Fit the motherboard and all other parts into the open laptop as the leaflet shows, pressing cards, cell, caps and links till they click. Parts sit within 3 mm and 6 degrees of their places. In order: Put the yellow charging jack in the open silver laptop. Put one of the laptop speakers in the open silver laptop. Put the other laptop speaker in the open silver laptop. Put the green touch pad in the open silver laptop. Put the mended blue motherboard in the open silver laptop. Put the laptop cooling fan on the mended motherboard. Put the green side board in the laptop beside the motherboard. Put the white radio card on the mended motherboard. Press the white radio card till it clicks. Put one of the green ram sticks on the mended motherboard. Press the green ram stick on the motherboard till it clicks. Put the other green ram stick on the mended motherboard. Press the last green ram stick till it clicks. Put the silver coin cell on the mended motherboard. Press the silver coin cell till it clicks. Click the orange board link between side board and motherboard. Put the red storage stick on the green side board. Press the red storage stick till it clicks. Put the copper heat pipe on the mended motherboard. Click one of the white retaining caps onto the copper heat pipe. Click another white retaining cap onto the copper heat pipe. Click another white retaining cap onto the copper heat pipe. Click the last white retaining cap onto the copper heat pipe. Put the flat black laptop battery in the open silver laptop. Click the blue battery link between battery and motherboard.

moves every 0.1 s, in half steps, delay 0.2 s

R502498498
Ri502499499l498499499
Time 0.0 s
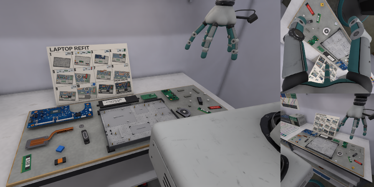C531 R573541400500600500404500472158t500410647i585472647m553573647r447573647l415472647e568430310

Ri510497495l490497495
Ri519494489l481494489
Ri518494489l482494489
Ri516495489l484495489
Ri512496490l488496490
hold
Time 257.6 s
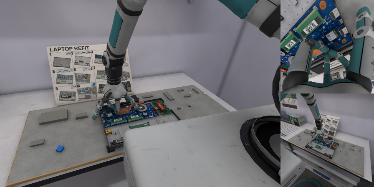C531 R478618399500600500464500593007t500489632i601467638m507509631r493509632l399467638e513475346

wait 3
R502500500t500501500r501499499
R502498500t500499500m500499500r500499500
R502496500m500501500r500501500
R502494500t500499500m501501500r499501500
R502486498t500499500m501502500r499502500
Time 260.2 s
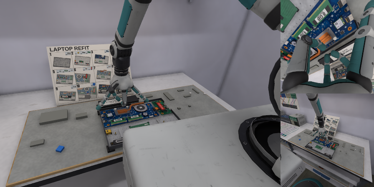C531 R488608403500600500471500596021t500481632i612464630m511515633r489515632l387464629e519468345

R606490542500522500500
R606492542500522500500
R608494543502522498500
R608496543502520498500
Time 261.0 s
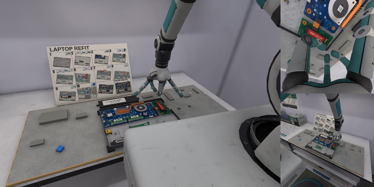C531 R533606422500600500502500600021t500481632i612464630m511515633r488515632l387464629e543467354

R606500542500520498500
R606500542500520500500
R606502542502520500500
R606504542502518498500
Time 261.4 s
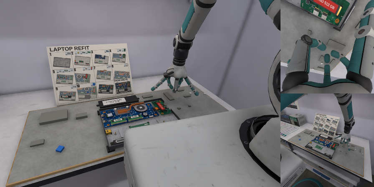C531 R555606432500600500516500599021t500481632i612464630m511515633r488515632l387464629e554472358

R606504542500518498500
R604506544500518500500
R604510544500516500500
R602512542502514498500
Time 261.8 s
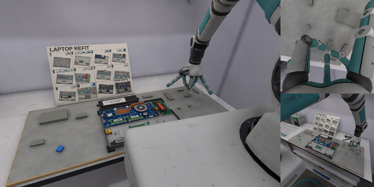C531 R578607441500600500530500595021t500481632i612464630m511515633r488515632l387464629e566480361

R595514536502510498500
R582514532502508500500
R559516524
R538516515
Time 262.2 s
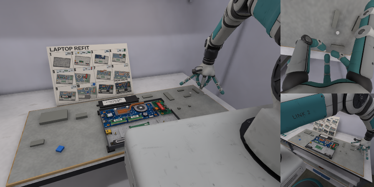C531 R599610450500600500539500592021t500481632i612464630m511515633r488515632l387464629e577494364

R519514507500500498500
R508508501
hold
hold
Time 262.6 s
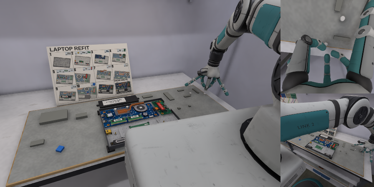C531 R607614454499600500540500592021t500481632i612464630m511515633r488515632l387464629e581506365

R498498498
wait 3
R496498497
hold
R496496497
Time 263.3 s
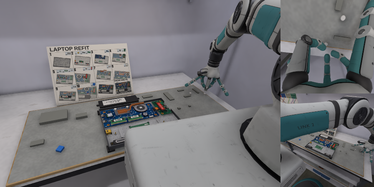C531 R607614453500600500540500592021t500481632i612464630m511515633r488515632l387464629e581507365

hold
hold
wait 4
R501512494
R501524492
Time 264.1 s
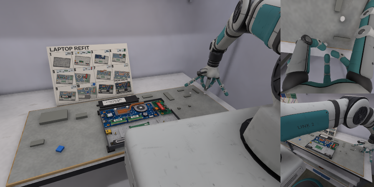C531 R606614453500600500540500592021t500481632i612464630m511515633r488515632l387464629e581506365

R501528492
R501522494
R501520496
R501516496
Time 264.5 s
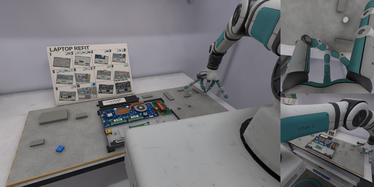C531 R607618453500600500540500592021t500481632i612464630m511515633r488515632l387464629e581509365

R500510498
R500504498
R498502498
hold
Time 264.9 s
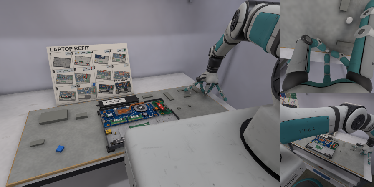C531 R607622452500600500540500592021t500481632i612464630m511515633r488515632l387464629e581512365

R498498498
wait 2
Rt500503500i501499499m498497500r502498500
Rt500504500m497496500r503497500
Rt500504500m497496500r503497500
Rt500504500i501500499m497496500r503496500
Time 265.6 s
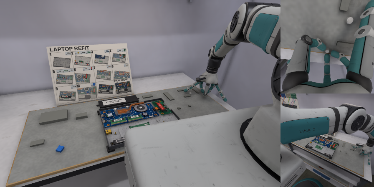C531 R607623452500600500540500592020t500482632i612464630m511515633r489515632l387464629e581513365

Rt500504500m497496500r503496500
Rt500504501m497496500r503496500
Rt500504501m497496500r503496500
Rt500500499m499499499r501499499
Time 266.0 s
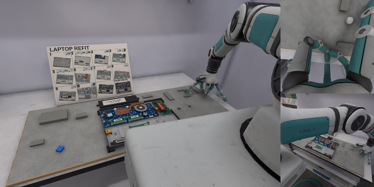C531 R607623452500600500540500592010t500487632i612464630m507510633r492511633l387464629e581513365

Rt500501498i499500500m498498498r502499498l502500501
Ri498501502m498498497l504501503
Rt500503499i497501502r502498498l504501504
Ri499500501l506502505
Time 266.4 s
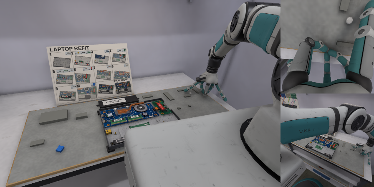C531 R607623452500600500540500592007t500488632i611464631m507508633r493509633l388464630e581513365

hold
Ri497501503
R500498498i498501501r502498499l504501503
R500494498
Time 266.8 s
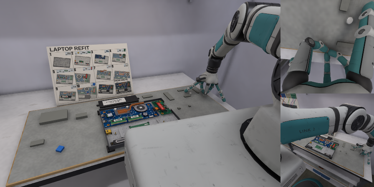C531 R607623452500600500540500592006t500489633i608465633m506508633r493509633l394465635e581513365

R498490498
R498486498i496501502m498498498r502498498l502501501
R498480498t500502498i496501503
R500474498
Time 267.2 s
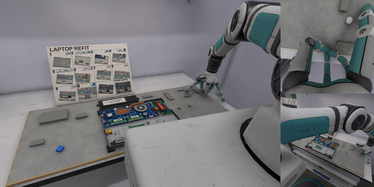C531 R607622452500600500540500592006t500489633i605466635m506508633r493509633l397466638e581512365

R500474498
R499478496
R498482498
R498486498
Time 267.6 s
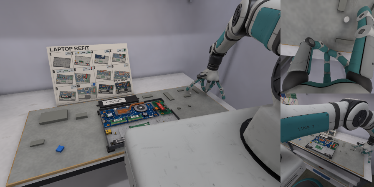C531 R607618452500600500540500592006t500489633i602467638m507508633r493509633l399467638e581508365

hold
hold
hold
hold
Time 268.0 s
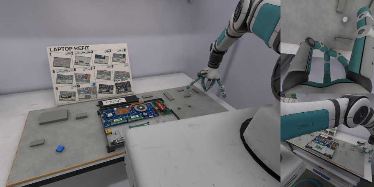C531 R607615452500600500540500592006t500489633i602467638m507508633r493509633l399467638e581506365

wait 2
R486486489500498500500
R467476482500492500500
R438470469500486498500
R416476457500480500500
